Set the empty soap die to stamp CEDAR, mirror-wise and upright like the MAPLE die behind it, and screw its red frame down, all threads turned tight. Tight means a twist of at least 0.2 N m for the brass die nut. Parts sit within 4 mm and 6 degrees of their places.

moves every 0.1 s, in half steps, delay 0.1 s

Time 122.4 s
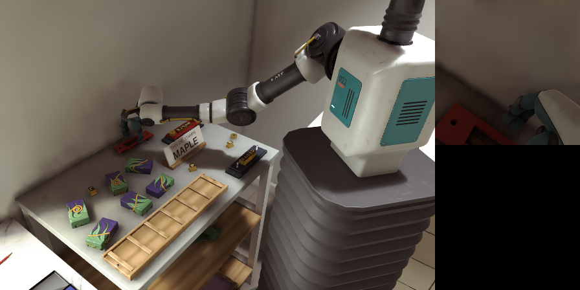C535 R428687526500600500423500564061t515509624i524585626m506585625r490540566l479539560e525632491

hold
R504494498
hold
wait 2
R504504498
R502510497
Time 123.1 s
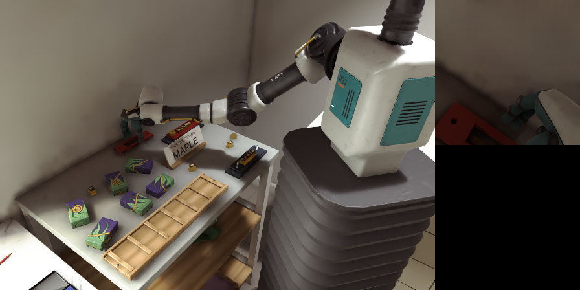C535 R428687526500600500423500564061t515509624i524585626m506585625r490540566l479539560e526632492

R502516497499500502500
R501516498
hold
R504502498
R504496498502500501500
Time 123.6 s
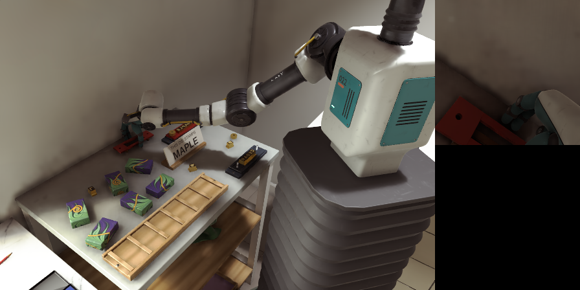C535 R428691526500600499423500564061t515509624i524585626m506585625r490540566l479539560e525632491

R504496498
hold
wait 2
Rt500506500i500495500m500494500
Rt500512500i500489500m500488500
Rt500512500i500489500m500488500
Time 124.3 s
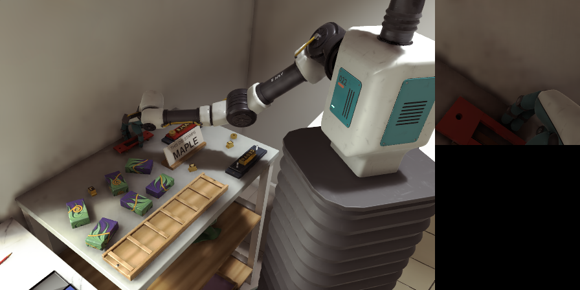C535 R428691526499600500423500564059t515510624i524584626m506583625r490540566l479539560e525632490

Rt500503500i500499500m500499500
Rt501508499i500498499m500498499r500500498l500500498
Rt501516497i499494499m500494498r500500497
R503490500500498500500t501518496i499491498m500491497r500500497l501500497
R506466499499490502500r500500497
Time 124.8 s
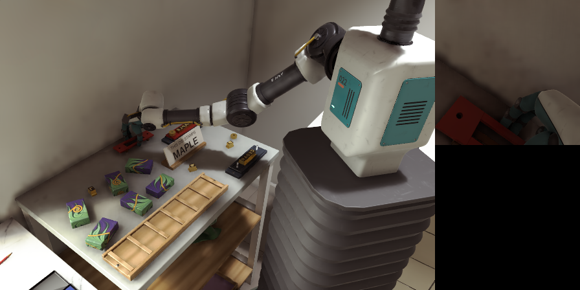C535 R428691526500600500423500564042t515519624i524576625m506576625r490540564l479539558e525632490

R511438499499478502500t501519496i499489498m500488497r500500497l501501497
R528424494497458500500r500500497
R543428488498440499500r500500497l500500498
R555444482498428496500r500501497l500500498
R561454477499424494500
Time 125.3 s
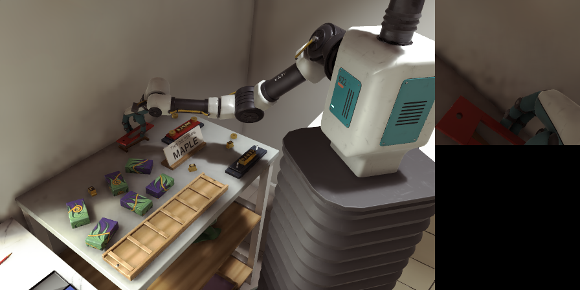C535 R432680525499600499410500544041t515519624i524575625m506575625r490540560l479540554e534634502

R566462471501422493500r500501498l500501498
R570466466501422493500
R574472464500424490500
R576474466502424488500r499501499l500501499
R580478464502424488500
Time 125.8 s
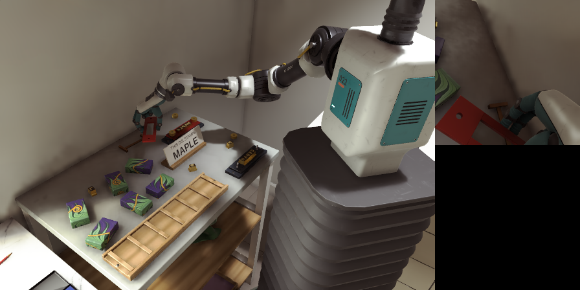C535 R447672519505600501402505483041t515519624i524575625m506575625r490541557l479541552e549626523

R581480465502424488500
R583484463499424489500r500501499
R583488463499426489500
R585490463497426490500
R587494464495424491500
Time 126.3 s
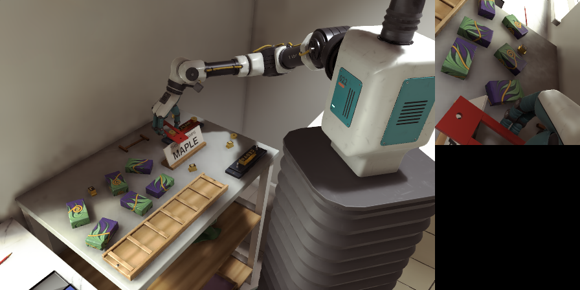C535 R466669511511599508430514430041t515519624i524575625m506575625r490543556l478542551e555609537

R589496466493424492500
R589500468491424493500
R588506473491424495500
R585512476487426497500
R580518479486426502500
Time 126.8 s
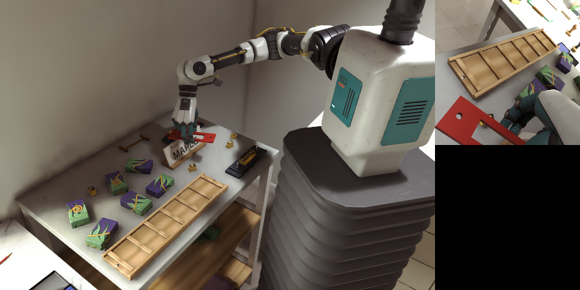C535 R487669503511599511485512402041t515519624i524575625m506575625r490543556l478542551e556597542

R574524487483430505500
R561528494483438509500
R547526499484450510500
R526516500489468507500
hold
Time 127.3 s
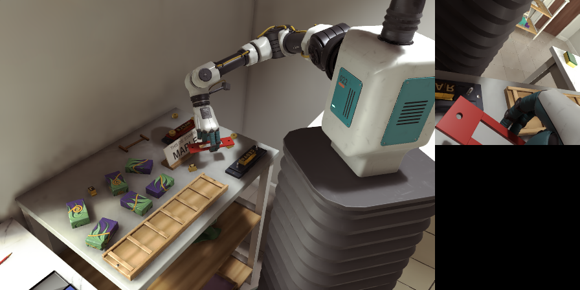C535 R503675501502600502537501407041t515519624i524575625m506575625r490543556l478542551e559596543

hold
hold
hold
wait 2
R498498499
hold
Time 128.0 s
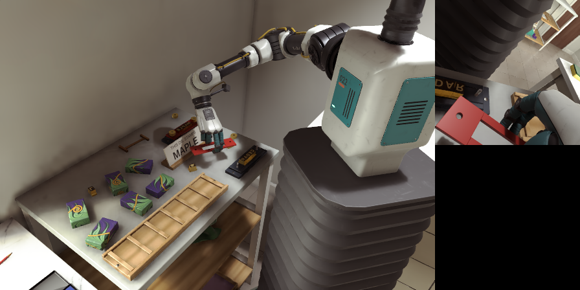C535 R504676501501600500543499410041t515519624i524575625m506575625r490543556l478542551e559597543

hold
hold
B500500499
B501501489
B501502471
B502503453
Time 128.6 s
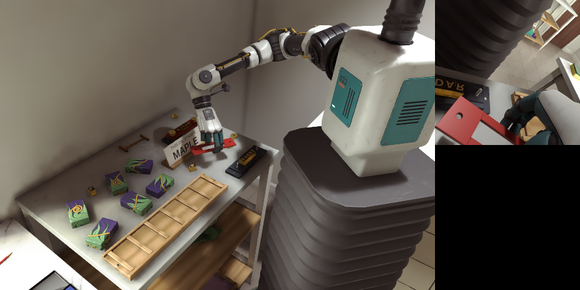C535 R504676501501600500542499409041t515519624i524575625m506575625r490543556l478542551e560598543

B502504447
B502504450
B501503465
hold
Rt500520496i500491499
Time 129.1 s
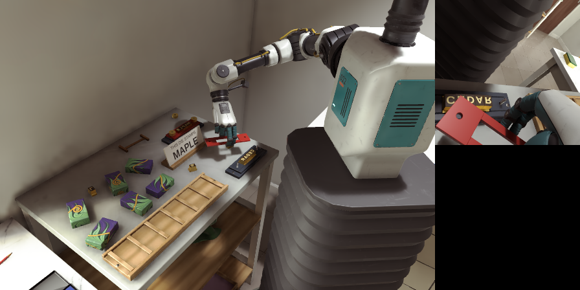C535 R518676512501600499527499404041t515519624i524575625m506575625r490543556l478542551e579598544

hold
hold
hold
hold
R513496490500484500500
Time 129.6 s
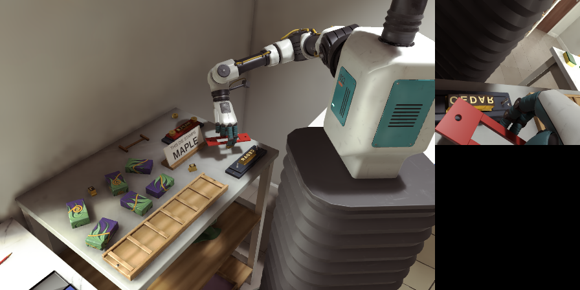C535 R517676513501600499527499404041t514519624i524575625m506575625r490543556l478542551e580598544

R526496483500466500500
R547496473500448500500
R560496466502440501500
R571500459500434500500
R568506459500436500500t502520495
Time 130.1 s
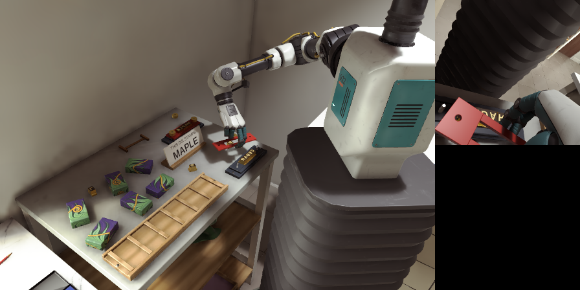C535 R525676509500600500553500415041t514519624i524575625m506575625r490543556l478542551e581601543

R549518470500448500500
R529528482501462498500
R512522492501480498500
R504510495
hold
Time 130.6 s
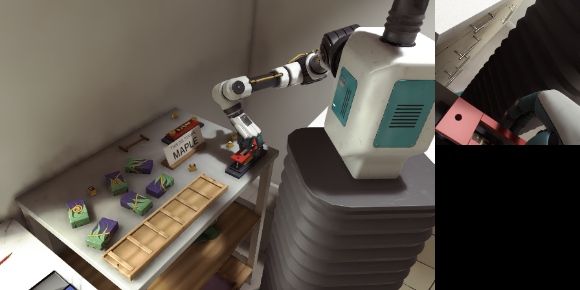C535 R536681503500600500581499441041t514519624i524575625m506575625r490543556l478542551e587618535

hold
hold
R498498496500502500500t503520496
R497502498502504501500
R497504498
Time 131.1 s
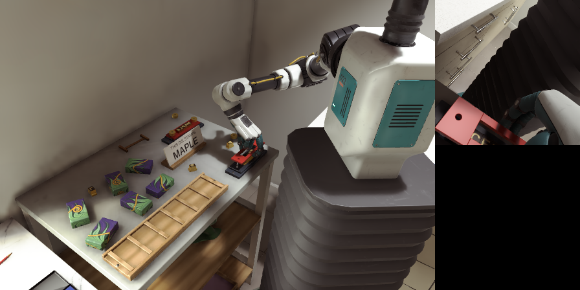C535 R536681503500600500581500441041t515519624i524575625m506575625r490543556l478542551e587618535

R498508499501504498500
R498508499
R498510499
R498508499
R500510497
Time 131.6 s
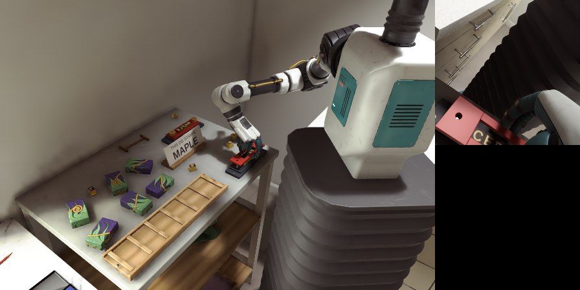C535 R535684503501600501580500440041t516519624i524575625m506575625r490543556l478542551e588621533

R500510497
R500510497
R500510497
R500510497
R500498497
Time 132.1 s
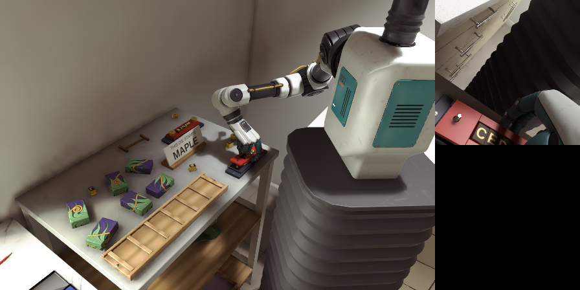C535 R535686503501600501580500440041t516519624i524575625m506574625r490543556l478542551e588625530

hold
R498496499500500500500
hold
hold
hold
hold
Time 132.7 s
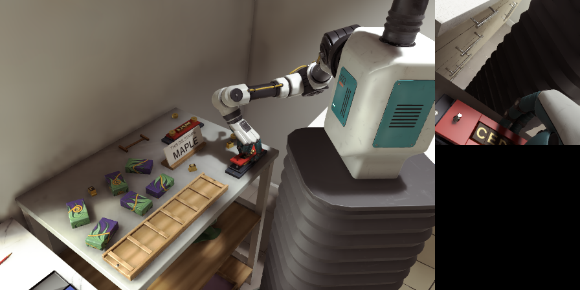C535 R535686503501600501580500440041t516519624i525575625m506575625r490543556l478542551e588624530

R500496497500498500500
R501494496500494500500
R501496496
R500500497
R500502497
R498502499
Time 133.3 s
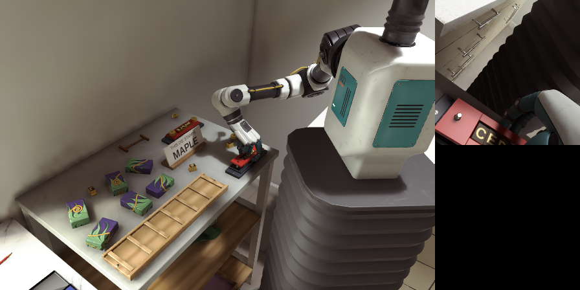C535 R536686502501600501581500442041t516519624i525575625m506575625r490543556l478542551e588625529

R498504499
R498504499
R500504497
R500504497
R500504497
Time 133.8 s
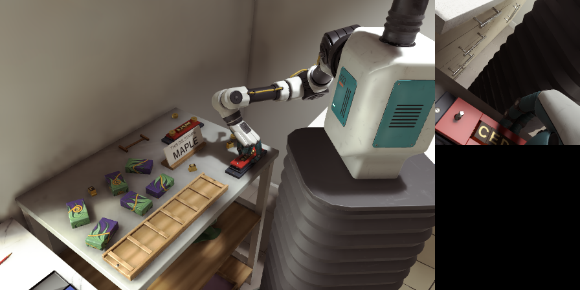C535 R536688503501600501581500442041t516519624i525575625m506575625r490543556l478542551e589627528

R498504499
R498504499
hold
R498498499t500520496m499490498
hold
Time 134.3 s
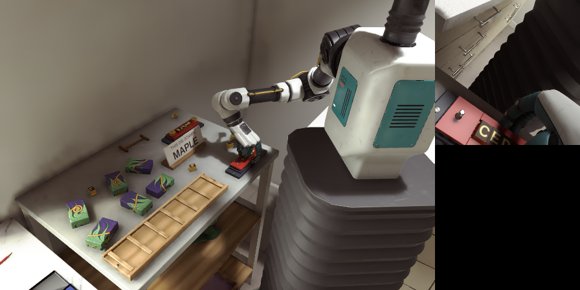C535 R536688502500600501581500442041t516519624i525575625m506575625r490543556l478542551e589628527

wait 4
Rt501519496
Rt500509499i499496500m500495499
Rt500499500i500501500m500501500
Rt500498500i500502500m500502500
Rt500496500i500504500m500504500
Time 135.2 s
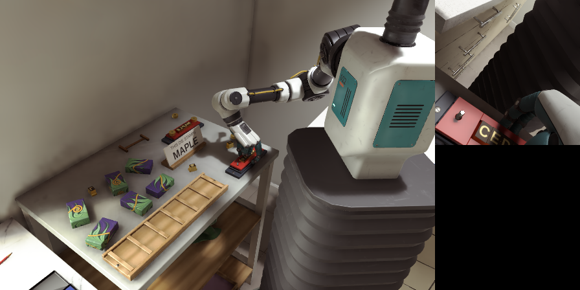C535 R536688503501600501581500442044t515518624i524576626m506576626r490543556l478542551e589628527

Rt500492500i500508500m500508500r500499502l500499502
Rt500492500m500508500r500499504l501497503
Rt500496500i500503500m500504500r500497505l501498505
Rr500499506l500499503
R496476499501504498500m500499500l500500502
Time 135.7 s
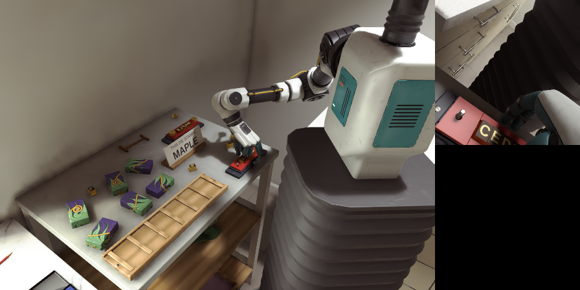C535 R535689503501600501581500442059t515510624i524584626m506584625r490540561l479539555e589628527

R490444503501510498500r500501503l500500502
R476428514505528497500r500500502
R456438529509550492500r500500502l501500502
R437454544512570489500
R428464552512576492500l500500502
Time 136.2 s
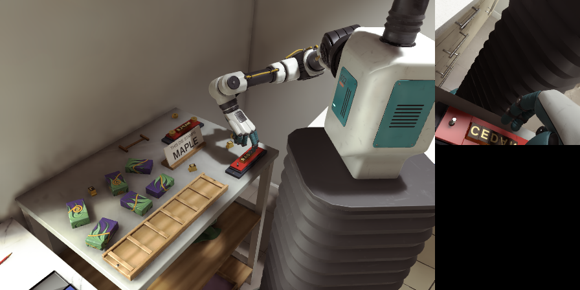C535 R530677507505600504566500425059t515510624i524583626m506584626r490540565l479539558e584613538

R424470560512578494500
R422474563512578497500l500500501
R422480566514578498500
R421482570514578501500
R422486576513578503500
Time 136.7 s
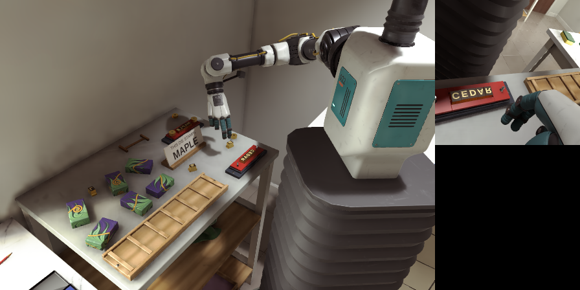C535 R512671522514599509508508401059t515510624i524583626m506584626r490541566l478539560e577602543

R424488577512576504500
R424492577511578506500
R425494578512576507500
R427498580511578509500
R428500578508576509500
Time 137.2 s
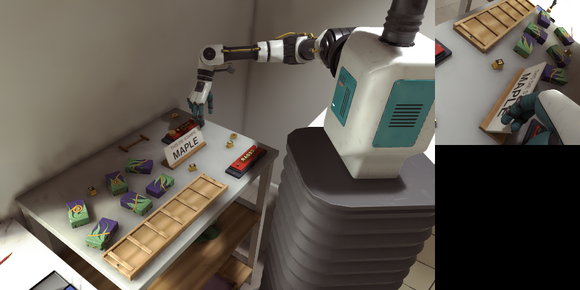C535 R494670541516598508447515416059t515510624i524583626m506584626r490541566l479539560e573602542

R431502578507578511500
R433506575507576511500
R436508574507578511500
R437512573506578512500
R441516568504578514500
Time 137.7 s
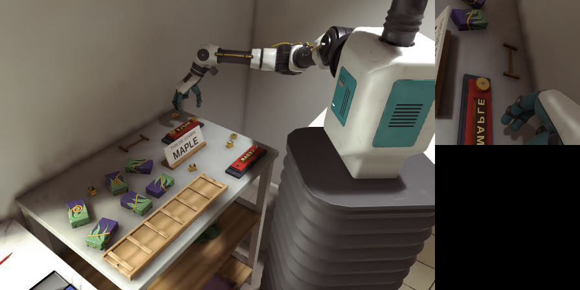C535 R478671560512599503407512465059t515510624i524583626m506584626r490541566l479539560e568610538

R443522565504578514500
R447528560503578512500
R452538557503576512500
R464554543503566510500
R475570526502548507500
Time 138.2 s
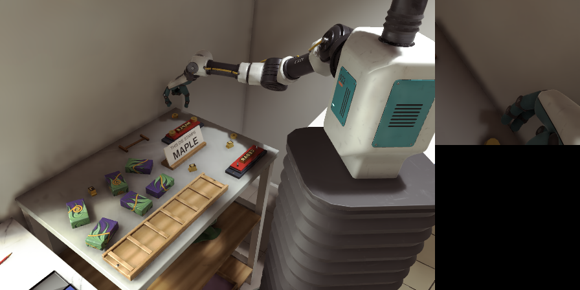C535 R465678576502600499404502528059t515510624i524583626m506584626r490541566l479539560e556619528

R487562510503528502500
R496536499503512500500
hold
hold
Rt500501500i499499500m500499500
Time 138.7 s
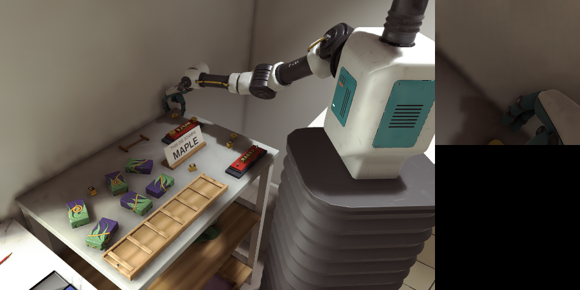C535 R462688578500600499411500545058t515510624i524583626m506582626r490541566l479539560e546622519

R502506494t500505500i499495500m500495500
R503514492502498497500m500495500
R503520490t500505500i500495500m500495500
R502516491t500504500i500495500
R502508494t500504500
Rt500504499m500497499
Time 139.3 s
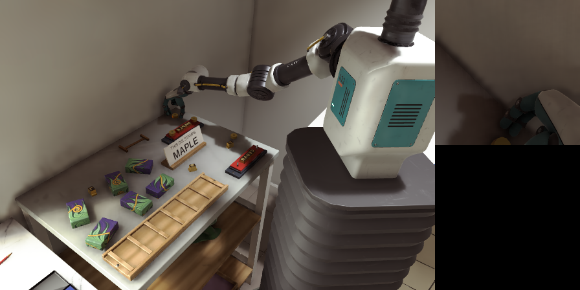C535 R462691578501600500410501544045t515516624i523577626m506576626r490541566l479539560e544623518

Rt500502500m500499500
hold
Rm500501500
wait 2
R508494493
R508492493
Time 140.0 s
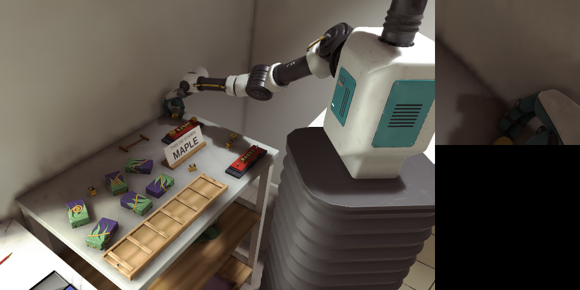C535 R462692578501600500410501544041t515519624i523575626m506575625r490541566l479539560e543622517

hold
hold
hold
Rt500502500i500497500m500498500
Rt500512500i500487500m500488500
Rt500512500
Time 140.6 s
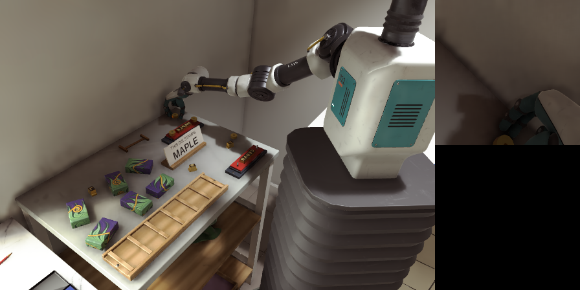C535 R462692577501600500410501544038t515520624i523573626m506573625r490541566l479539560e545623518

Rt500510500i500493500m500493500
Rt500500499m500498500
Rt500506498i500495498m500497498r500500499l500500499
Rt501513496i499492497m500494497r500500497l501500497
Rt502517495i499491497m500493497
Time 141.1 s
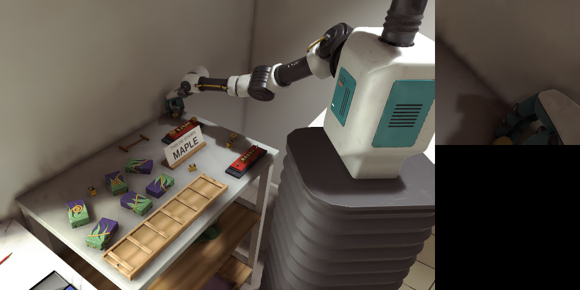C535 R462692577501600500410501544020t515528624i524563625m506564625r490541565l478539559e545623518

Rr500500497l501501497
R505476494500494500500m500493498r500500497l501500497
R506452489500486500500l500500498
R511432470502468501500r500500497l500500498
R516430441500450503500
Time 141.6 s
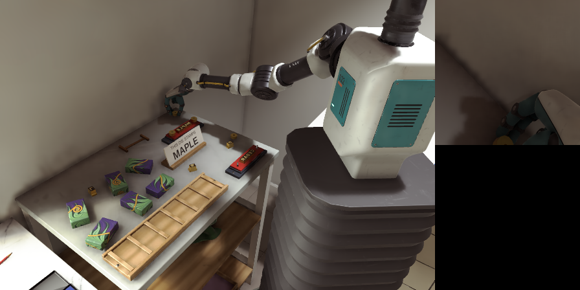C535 R463687577501600501408501539019t515529624i524562625m506564625r490540561l479539555e548623520

R522432411500434500500r500501497l500501498
R526434393498426499500
R526434383498422499500
R526436383497424500500r499501498l500501499
R525440382497422500500
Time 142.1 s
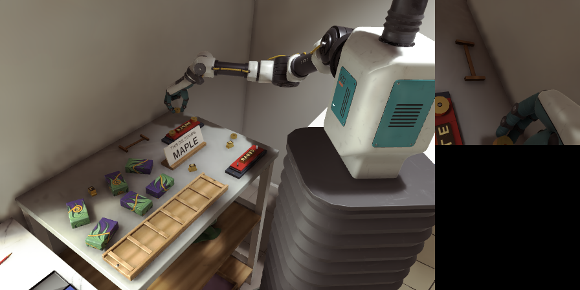C535 R467672555500600502401500486019t516529624i524562625m506564625r490541557l479541552e565618532

R525444387498424499500
R521454407498430499500
R516464431498440499500
R508476458497456500500
hold
